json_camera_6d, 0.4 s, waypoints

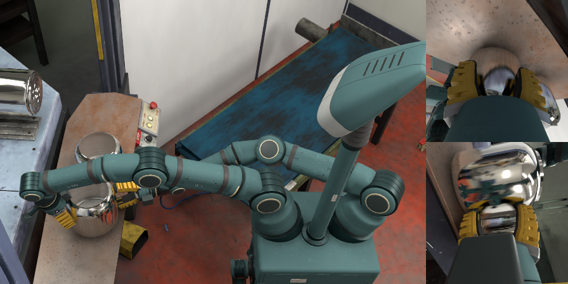R -311 175 1734, -94 20 -26, 7 -64 -76, 61. L -462 222 1655, 23 50 84, -49 -69 54, 61. Camera 1812, 6 -64 -76
{"right": {"position": [-0.311, 0.175, 1.734], "rotation": [0.320, 0.739, -0.593, 0.072, -0.643, -0.762], "gripper": 0.061}, "left": {"position": [-0.462, 0.222, 1.655], "rotation": [-0.841, 0.534, -0.085, -0.489, -0.685, 0.539], "gripper": 0.061}}

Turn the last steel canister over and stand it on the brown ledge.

{"right": {"position": [-0.312, 0.177, 1.732], "rotation": [0.316, 0.737, -0.597, 0.063, -0.645, -0.762], "gripper": 0.052}, "left": {"position": [-0.460, 0.221, 1.655], "rotation": [-0.842, 0.533, -0.085, -0.488, -0.685, 0.540], "gripper": 0.076}}
